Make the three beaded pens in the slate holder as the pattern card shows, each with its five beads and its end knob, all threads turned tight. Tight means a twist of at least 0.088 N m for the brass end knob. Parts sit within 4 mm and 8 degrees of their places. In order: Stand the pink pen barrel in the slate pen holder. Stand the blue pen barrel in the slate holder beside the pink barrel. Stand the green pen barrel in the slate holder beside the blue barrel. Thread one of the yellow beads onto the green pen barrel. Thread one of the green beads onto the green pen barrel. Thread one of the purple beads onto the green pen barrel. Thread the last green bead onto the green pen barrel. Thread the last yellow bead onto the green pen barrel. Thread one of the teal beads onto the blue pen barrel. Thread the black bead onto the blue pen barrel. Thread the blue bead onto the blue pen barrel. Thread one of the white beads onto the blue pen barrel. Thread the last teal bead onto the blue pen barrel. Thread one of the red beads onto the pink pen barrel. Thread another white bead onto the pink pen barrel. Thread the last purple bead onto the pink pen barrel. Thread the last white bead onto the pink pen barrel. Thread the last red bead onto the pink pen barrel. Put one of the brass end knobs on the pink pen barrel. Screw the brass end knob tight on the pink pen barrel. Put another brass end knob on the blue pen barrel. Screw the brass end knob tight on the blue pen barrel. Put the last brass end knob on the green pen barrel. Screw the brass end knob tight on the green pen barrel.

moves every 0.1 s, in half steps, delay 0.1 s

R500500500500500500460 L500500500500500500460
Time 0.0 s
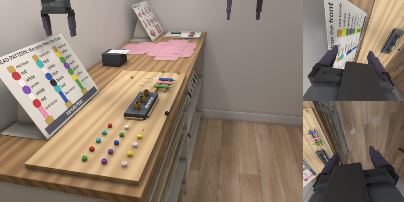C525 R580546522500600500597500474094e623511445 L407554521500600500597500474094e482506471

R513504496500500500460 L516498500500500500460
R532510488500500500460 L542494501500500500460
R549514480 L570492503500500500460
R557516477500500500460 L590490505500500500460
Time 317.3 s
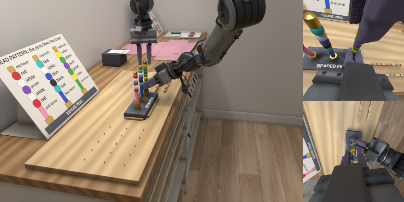C525 R486582510500600500597500524023e489465568 L484605511421553530536500593010e550524432

R500500500500432500500
R500500500500474498500
hold
R500500500500502500476
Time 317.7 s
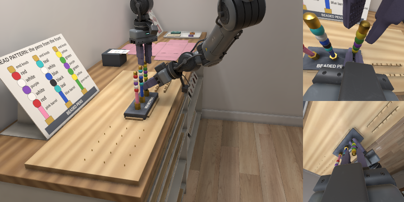C525 R486582510500600500580500561023e488463567 L484605511421553531536500593010e550524432

hold
R500500500500500500500
hold
hold
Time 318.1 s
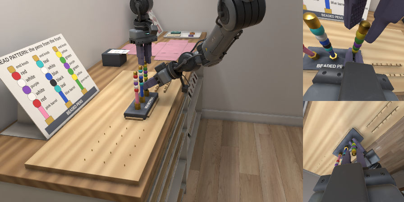C525 R486582511500600500580500560013e488463567 L484605511421553530536500593010e550524432

hold
R500500498500504500500
R500500498500536502500
R500500498500576502500
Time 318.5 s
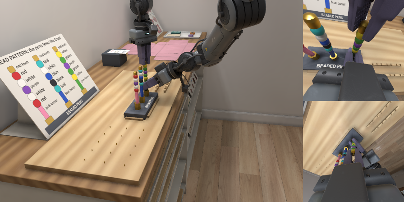C525 R486582510500600500583499556012e489464567 L484605511421553531536500593010e550524432

R500500500500594500500
R498500500498598500500
R500500500498600502500
R500500500500602502500
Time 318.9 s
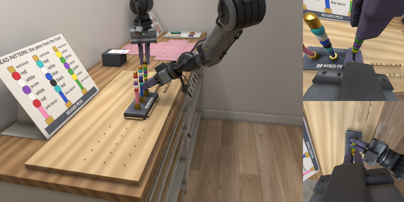C525 R486582510501600500599499487012e493471572 L484605511421553531536500593010e550524432

R500500500500600500500
R498500500500600500500
R498500500500600500500
R500500498500600502500
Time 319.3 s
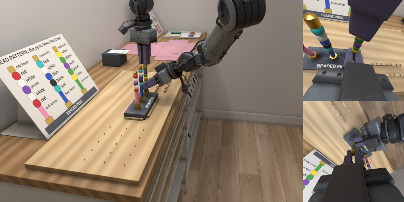C525 R486582510501600500562500421012e498478575 L484605511421553531536500593010e550524432

R500500498500602502500
R500500500500602500500
R498500500500600500500
R500500500500600500500
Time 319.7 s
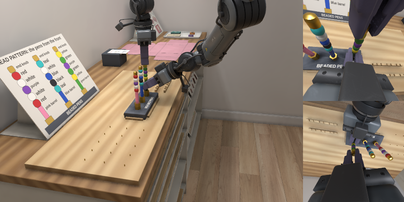C525 R486582510500600500488500401012e503485577 L484605511421553531536500593010e550524432

R500500498500600500500e516520502
R500500498500602500500
R500500500500602500500
R500500500500600500500e504506501
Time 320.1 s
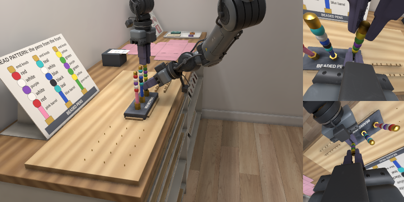C525 R486582510500600500422500437012e508490577 L484605511421553531536500593010e550524432

R500500500500600500500e498500500
R498500498500602500500e496496499
R500500498500602500500e500500500
R500500500500602500500e498498500
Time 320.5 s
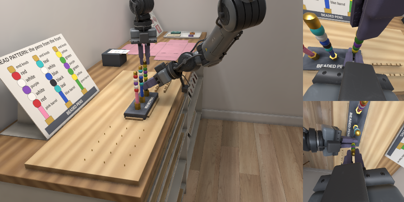C525 R486582510500600500400500510012e507489577 L484605511421553531537500593010e550524431

R500500500500602500500e502502500
R500500500500602500500e500498500
R500500500500602500500
R500500500500602500500e502502500
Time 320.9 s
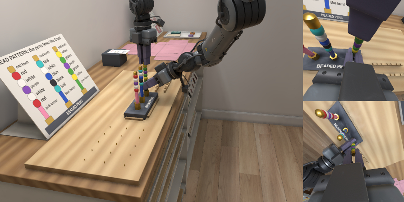C525 R486582510500600500436500577013e508490577 L484605511421553531537500593010e550524432

R502500500500602500500e498498500
R500500500500598500500
R502500500500566500500
R502500500500526500500
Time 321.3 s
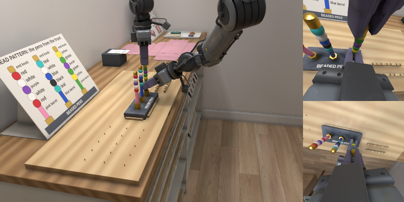C525 R486582510500600500504500600013e509491577 L484605511421552531537500593010e550524432

hold
hold
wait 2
R500500500500502500509 L502500500500500498516
hold
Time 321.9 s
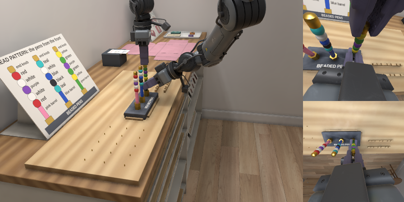C525 R486582510500600500509500600013e509491577 L484605511421552531536500593010e550524432

R502500500500500500500
hold
R500500500500500500509
hold
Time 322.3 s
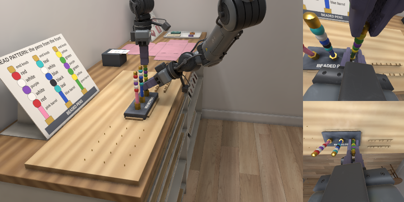C525 R487582510500600500509500600013e509491577 L485605511421553531536500593026e550524432

R500500500500502500500
R500500500500514500509
R500500500500526500500
R500500500500522500500
